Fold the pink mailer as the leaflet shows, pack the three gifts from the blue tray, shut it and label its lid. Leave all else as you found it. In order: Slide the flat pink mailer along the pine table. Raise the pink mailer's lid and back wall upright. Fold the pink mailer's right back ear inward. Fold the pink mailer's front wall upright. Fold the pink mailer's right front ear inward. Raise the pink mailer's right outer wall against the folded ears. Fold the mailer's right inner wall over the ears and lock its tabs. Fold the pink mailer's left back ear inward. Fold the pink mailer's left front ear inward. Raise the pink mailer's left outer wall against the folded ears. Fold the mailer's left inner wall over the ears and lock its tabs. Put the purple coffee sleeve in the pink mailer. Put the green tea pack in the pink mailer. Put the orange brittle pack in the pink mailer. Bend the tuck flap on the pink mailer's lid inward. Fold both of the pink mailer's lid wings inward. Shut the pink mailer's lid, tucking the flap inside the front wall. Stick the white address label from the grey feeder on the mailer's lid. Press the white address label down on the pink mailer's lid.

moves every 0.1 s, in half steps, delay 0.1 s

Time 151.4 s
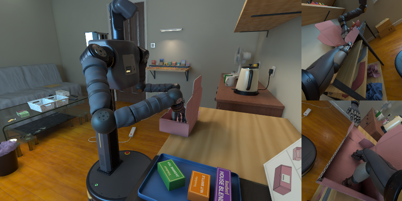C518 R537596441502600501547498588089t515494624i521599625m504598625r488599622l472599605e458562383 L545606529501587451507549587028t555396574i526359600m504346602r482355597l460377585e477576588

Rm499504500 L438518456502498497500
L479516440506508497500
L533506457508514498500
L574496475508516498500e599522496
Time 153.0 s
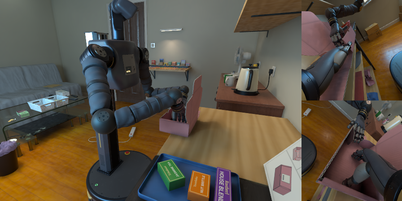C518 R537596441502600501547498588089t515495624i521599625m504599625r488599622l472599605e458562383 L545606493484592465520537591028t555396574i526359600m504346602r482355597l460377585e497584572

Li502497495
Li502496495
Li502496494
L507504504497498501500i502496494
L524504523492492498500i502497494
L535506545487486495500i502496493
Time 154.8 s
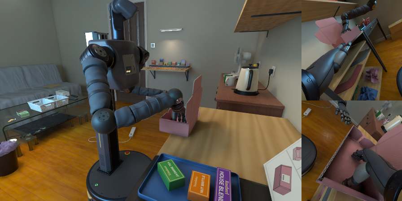C518 R537596441502600501547498588089t515495624i521599625m504599625r488599622l472599605e458562383 L530614522503583444486556582029t555396574i526357596m504346602r482355597l460377585e453576579

L513552480496482507500e499504493
L527538467496484507500e513510493
L535512453497488505500e529510502
Rm499501501 L532494456e528508507
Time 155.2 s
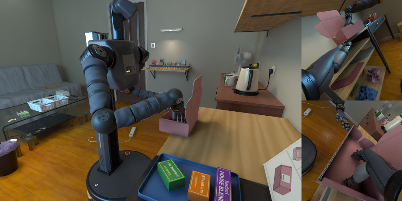C518 R537596441502600501547498588089t515495624i521599625m504599625r488599622l472599605e458562383 L534622516506581442475558578029t555396574i526357596m504346602r482355597l460377585e453577578

L525480468503502499500e523506504
L521460487507510495500e529500518
L524444502512518491500
L534436505517530486500
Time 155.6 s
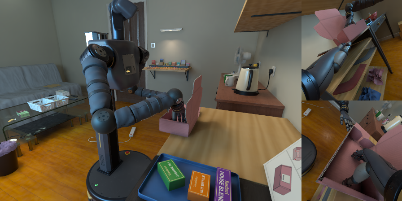C518 R537596441502600501547498588089t515495624i521599625m504599625r488599622l472599605e458562383 L538616511505583445479555581028t555396574i526357597m504348604r482355597l460377585e460578580

L546434500516542488500m501498497
L557428493511550492500m501496496
L564426483506552497500i499501501m501495494
L565426474504548500500i498500500m501494493
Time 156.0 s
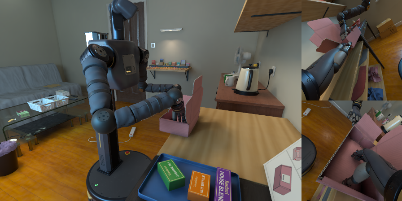C518 R537596441502600501548498588089t516495624i521599625m502599625r488599622l472599605e458562383 L548602512496589454510546588026t555396574i529357597m504353609r482355597l460377585e482576589

Rt501509502m501500501 L559428464504542500500m501493492
L551432453504538500500i500499500m500492491
Rm502500500 L542442450503530499500
Rt501509501 L525466468503516499500
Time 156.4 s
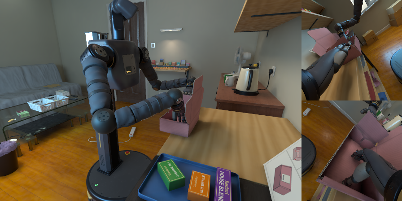C518 R537596441502600501548498588088t516495625i521599625m503599625r488599622l472599605e458562383 L559587504482590461537543582030t555396574i526356596m505345600r482355597l460377585e514572584

Rm502500501
Rt500508501 Li500500499m500499498
Li500501500m500499499
Lm500499499
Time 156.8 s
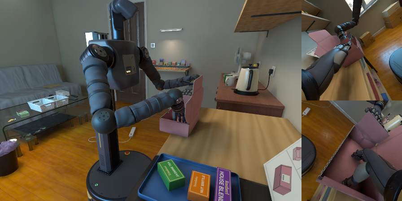C518 R537596441502600501548498588089t516495624i521599625m503599625r488599622l472599605e458562383 L561584502481591462540542581031t555396574i526357597m505343598r482355597l460377585e521571580

Rm502500501
Rt500508501 L504502497i500499500m500501502
L505502496m500502502
Rt499508501 Lm499503504
L503502499500500500500m499503503
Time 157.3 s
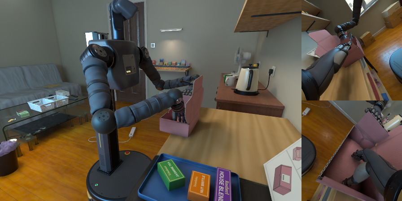C518 R537596441502600501548498587089t516495624i521599625m503599625r488599622l472599605e458562383 L561584501481591462540542581031t555396574i527356596m505344599r482355597l460377585e521571580

Rm503499500 Lm499502503
Lm500502502
Lm500501500
Rm501499501 L502502497t506504502i500503503m500501501
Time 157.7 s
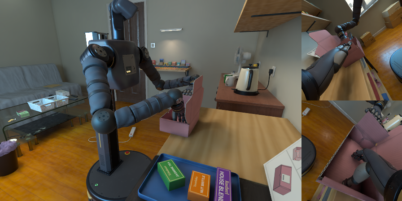C518 R537596441502600501548498587089t515495624i521599625m505599625r488599622l472599605e458562383 L561584502481591462540543581030t555396574i526356597m504346602r482355597l460377585e521571580

Lt521524515i498512512m500508508r501503504l500501501
Lt519553533i496521518m500520516r502513513l502504505
Rm500499501 Lt492579545i496527520m500533519r503521517l506510511
Lt448589535i497526515m500529513r504525516l510515514
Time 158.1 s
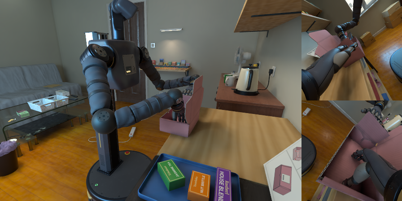C518 R537596441502600501548498588089t515495624i521599625m505599625r488599622l472599605e458562383 L561584501481591462540542581042t574419590i524368609m504356611r483360603l461378587e521571580

Lt444565516m500519506r503518510l508511509
Rt500509501m499498501 Lt465535501m500515503r502511505
Lt489514497m500511502r501511504l502504503
Rt500509502 Lt493505498m500508501r500508502
